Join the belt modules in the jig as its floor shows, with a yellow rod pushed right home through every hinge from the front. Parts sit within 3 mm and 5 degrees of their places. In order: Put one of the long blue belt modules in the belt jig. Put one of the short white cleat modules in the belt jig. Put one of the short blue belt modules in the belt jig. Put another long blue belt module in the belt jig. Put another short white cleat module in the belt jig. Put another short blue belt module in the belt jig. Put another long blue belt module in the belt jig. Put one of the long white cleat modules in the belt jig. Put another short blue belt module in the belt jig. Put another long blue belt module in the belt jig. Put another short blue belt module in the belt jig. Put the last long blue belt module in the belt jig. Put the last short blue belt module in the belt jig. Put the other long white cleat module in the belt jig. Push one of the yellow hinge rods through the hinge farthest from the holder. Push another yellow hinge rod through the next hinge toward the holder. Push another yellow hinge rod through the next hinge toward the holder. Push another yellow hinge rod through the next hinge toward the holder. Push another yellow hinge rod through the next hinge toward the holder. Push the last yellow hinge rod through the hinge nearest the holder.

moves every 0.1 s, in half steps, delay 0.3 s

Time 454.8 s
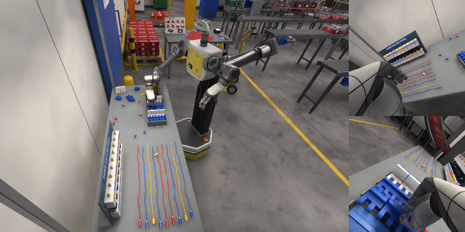C543 R464742555498600502525503403000t517540634i517559635m507549567r489547560e467716660 L563660465500600500586500551104t509510633i525388635m506387635r489387631e656590526

Rt508520492
Rt504510497i501491497
R501498504t500500499i500501500
Rt500499500
R501498502
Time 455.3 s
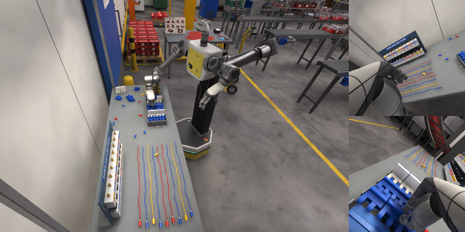C543 R464742554498600502525502403000t517540634i518558635m507549567r489547560e467716660 L563660465500600500586500551104t509510633i525388635m506387635r489387631e656591526

Rt500500499i500501500
Rt500500499
R501490504t499496500i499506500m500500501r500500501
R501476502t498492500i498512499m500500502r500498505
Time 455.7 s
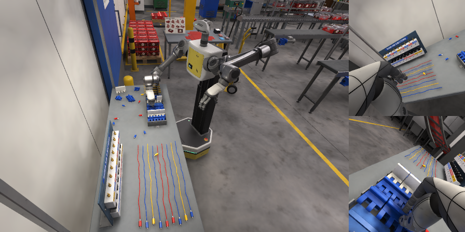C543 R464742554498600502525503403001t516537634i518560635m507549567r489547560e467716660 L563660465500600500586500551104t509510633i525388635m506387635r489387631e656591526

R497468505500502500500t499490501i499513500m500498507r500497507
R492468508500506500500t499494500i499508500m500499505r500498507
R477476514500516500500m499499507r500499505
R459484523498526501500m499500506r500500503
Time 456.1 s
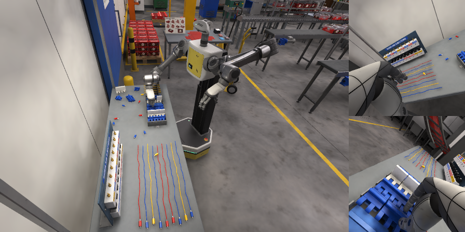C543 R464738555498600502525503403013t515530634i516571635m507548570r489545565e466714660 L563660465500600500586500551104t509510633i525388635m506387635r489387631e656590526

R446492531498532501500m500500506r500500502
R441496534500536500500m500500502
R440498533500536500500m500500502
R440498533500536500500
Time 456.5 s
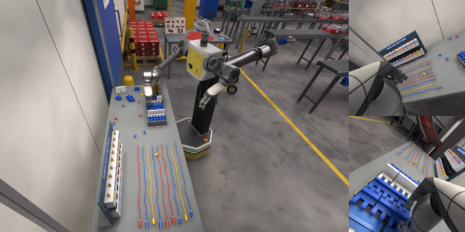C543 R456735559498600502508502400017t515527634i516574635m507547579r489544570e465715664 L563660465500600500586500550104t509510633i525388635m506387635r489387631e656591526

R440498533500536500500
R440498533499538502500
R441498534499538502500
R441498534500536500500
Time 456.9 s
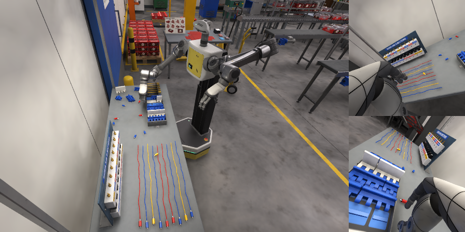C543 R443734565499600502481502402017t515527634i516574635m507546580r489544571e466716668 L563660465500600500586500551104t509510633i525388635m506387635r489387631e656591526

R440500533500536500500
R440498533501536502500
R442498532501536502500
R440498533498536501500
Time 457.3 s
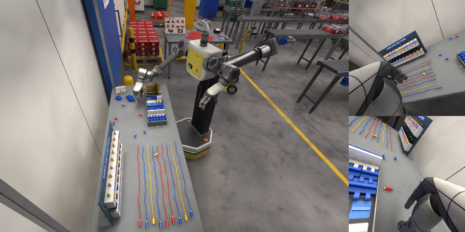C543 R430734572500600502455502411017t515527634i516574635m507546580r489544571e467717671 L563660465500600500586500551104t509510633i525388635m506387635r489387631e656591526

R440498533498536501500
R441498534501536502500
R441498534501536502500
R442498532499536502500
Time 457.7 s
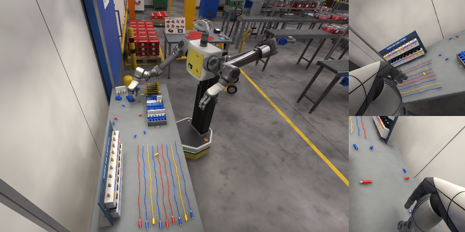C543 R417734578501600501433501426017t515527634i516574635m507546580r489544571e467717671 L563660465500600500586500551104t509510633i525388635m506387635r489387631e656591526

R442498532501538502500
R442498532501538502500
R440498531499536502500
R440500533501536502500
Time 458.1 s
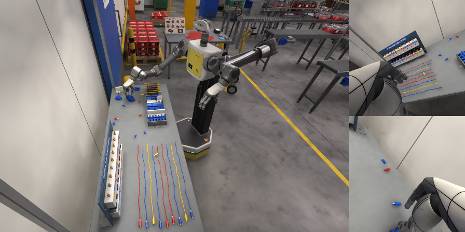C543 R404734585501600501415501447017t515527634i516574635m507546580r489544571e466716670 L563660465500600500586500551104t509510633i525388635m506387635r489387631e656591526

R440498533501536502500
R442496532501536502500
R442500532501536502500
R442506532499536502500
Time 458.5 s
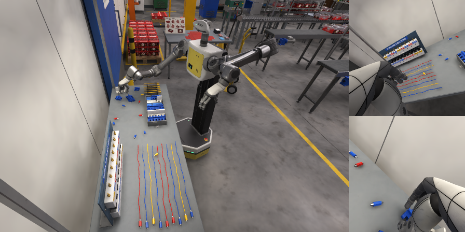C543 R391734592500600501404501472017t515527634i516574635m507547580r489544571e464714666 L563660465500600500586500551104t509510633i525388635m506387635r489387631e656591526

R448518529499532502500
R457536524500526500500
R471546516500518500500
R488548509501510502500
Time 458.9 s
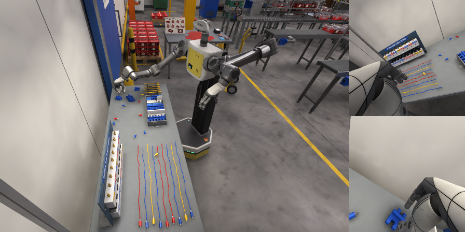C543 R379736598500600500400500497017t515527634i516574635m507547580r489544571e462711662 L563660465500600500586500551104t509510633i525388635m506387635r489387631e656591526

R497538505
hold
R502502501
hold
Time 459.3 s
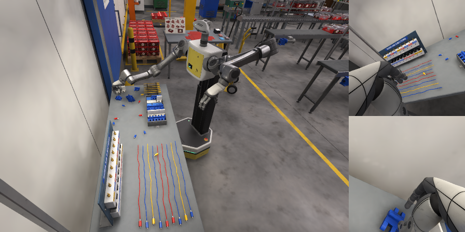C543 R375746600500600500400500506017t515527634i516574635m507547580r489544571e463711660 L563660465500600500586500551104t509510633i525388635m506387635r489387631e656591527

hold
R500514500t500502500i500497500
R500530500t500504500i500495500
R502534499498500501500
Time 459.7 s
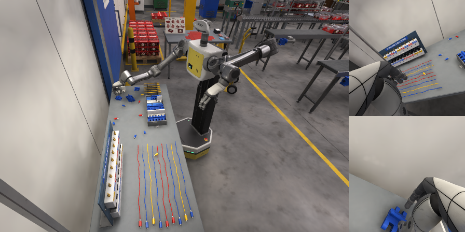C543 R375746600500600500400500506017t515527634i516574635m507547580r489544571e463712660 L563660465500600500586500551104t509510633i525388635m506387635r489387631e656591526

R500528500t500503500i500495500
R501516502t500503500i500495500
Ri501495500
Rt501503500i501495500
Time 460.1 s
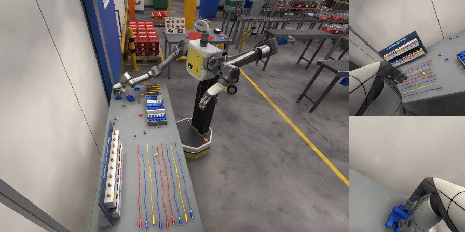C543 R375753599500600500400500506011t515531634i516569635m507547580r489544571e465713659 L563660465500600500586500551104t509510633i525388635m506387635r489387631e656591526

Rt501503500i501495500
Rt500503500i500495500
Rt500503500i500495500
Rt501504500i499500500
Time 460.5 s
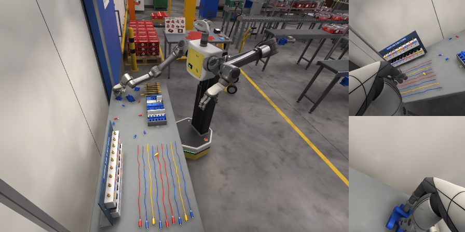C543 R375753599500600500400500506004t516534634i517563636m507547580r489544571e465713659 L563660465500600500586500551104t509510633i525388635m506387635r489387631e656591526

Rt500501500i500498499
Rt500506498i501492497m500500498r500500499
Rt500506498m500500497r500500498
Rt500507498i501492498m500500497r500500497
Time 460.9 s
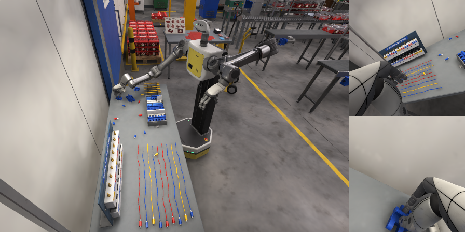C543 R375753599499600500400499506001t516536634i517561636m507547580r489544571e465713659 L563660465500600500586500551104t509510633i525388635m506387635r489387631e656591526

Rt500508498i501492498m500500497r500500497
R501496504t501509497i502491497m500500497r500500497
R501472504t501511497i502489496m500500497r500501497
R502442501500498500500t501512496i502488495m500500497e483484505
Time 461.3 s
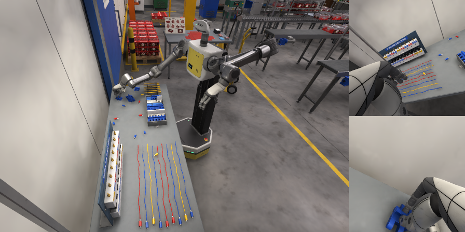C543 R375753599500600500400500506000t516538634i518558635m507547577r489544568e465713659 L563660465500600500586500551104t509510633i525388635m506387635r489387631e656591526

R506412500500496500500t501513496i502487495m500500497r500501498e477476506
R514396498500492500500t501514496i502486495m500501497r500501498
R525394491500484500500t501516495i502486494r500501498
R536408488500476500500t502517494i503484493m500501498r500501498
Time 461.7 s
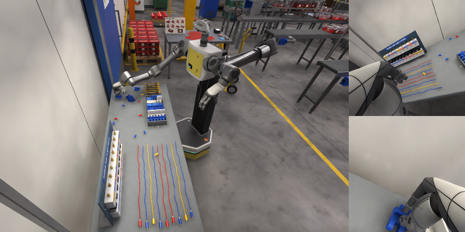C543 R375743599500600500400500505000t516538634i518557635m507547573r489545565e462711661 L563660465500600500586500551104t509510633i525388635m506387635r489387631e656591527

R547436483499470498500t502518494i503483493
R555464481499466498500t502519493i503482492m500500498r500500498
R560484478500462500500t502519493m500500498
R561494480500462500500t502519493i501481491
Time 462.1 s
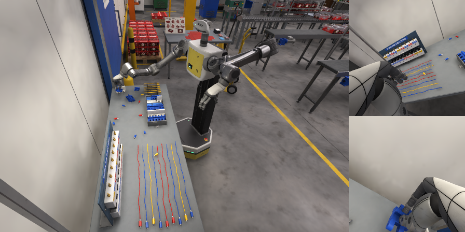C543 R382724596499600499401499489000t517538634i518557635m507548570r489546562e460709663 L563660465500600500586500551104t509510633i525388635m506387635r489387631e656591526

R562498477499460498500t502519493r500501499
R562500477499460498500e506508521
R560500478499462498500
R561500480499462498500
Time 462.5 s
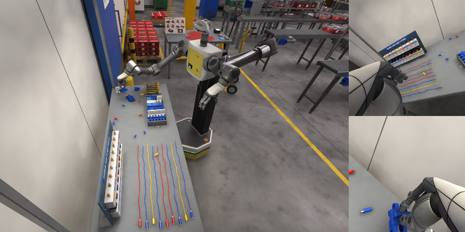C543 R395722591499600499408499462000t517539634i521556635m507548568r489546561e463712667 L563660465500600500586500551104t509510633i525388635m506387635r489387631e656591526

R562500477499460498500
R562498477499460498500
R560498478499462498500
R560500478499462498500
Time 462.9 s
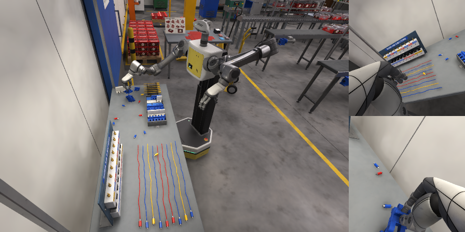C543 R408722586499600499422499438000t517539634i520557635m507548568r489547560e464714671 L563660465500600500586500551104t509510633i525388635m506387635r489387631e656591526

R562500477498460499500
R562500477498460499500
R561498480500460500500
R560498478500462500500
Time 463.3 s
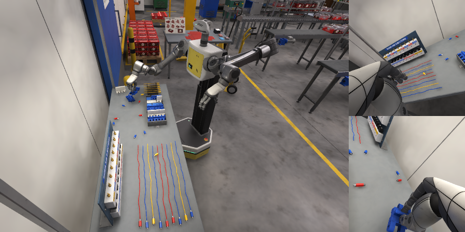C543 R421722581500600499443499418000t517539634i520557635m507548568r489547560e465715673 L563660465500600500586500551104t509510633i525388635m506387635r489387631e656590526

R562498477498462499500
R562498477498460499500t505519493
R560498478499460498500t505519493
R560498478499462498500t505519493
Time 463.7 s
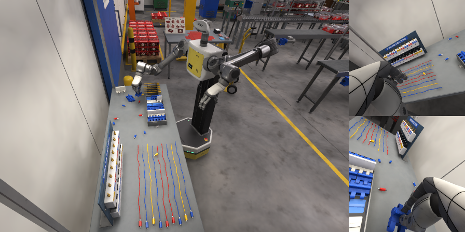C543 R433722575499600499468499405000t517539634i520557635m507548568r489547560e465715673 L563660465500600500586500551104t509510633i525388635m506387635r489387631e656590526

R560500478499462498500t506519493
R560500478499462498500t506519493
R555506481499466498500t506519493
R546516486499472498500t506519493
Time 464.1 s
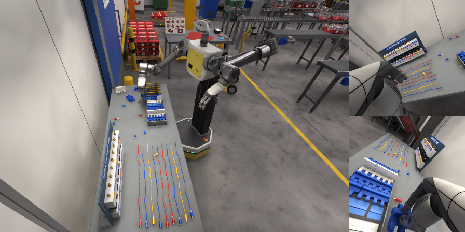C543 R446723570500600499496499400000t517539634i520557635m507548568r489547560e464714671 L563660465500600500586500551104t509510633i525388635m506387635r489387631e656590526

R529534492499482498500t506519493
R512548497498492501500t506519493
R504554501t506519493
R501546504t507519493
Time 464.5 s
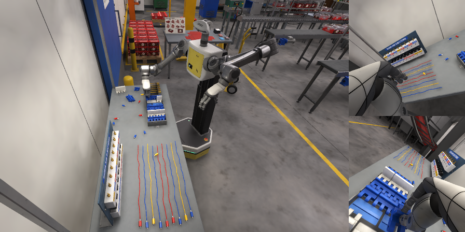C543 R456726566501600499517499401000t517539634i520557635m507548568r489547560e464714668 L563660465500600500586500551104t509510633i525388635m506387635r489387631e656590526

R501528504t507519493
R501508502500500500500t507519493
Rt507519493
Rt507519493
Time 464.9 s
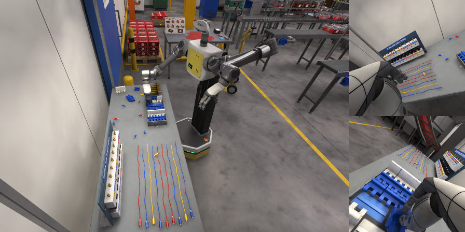C543 R456736566500600498517498402000t517539634i520557635m507548568r489547560e468718670 L563660465500600500586500551104t509510633i525388635m506387635r489387631e656590526

R501498504500502500500t507519493
R501498504498512501500t508519493
R501498502496524501500t508519493
R501496502496528501500t508519493e526524497
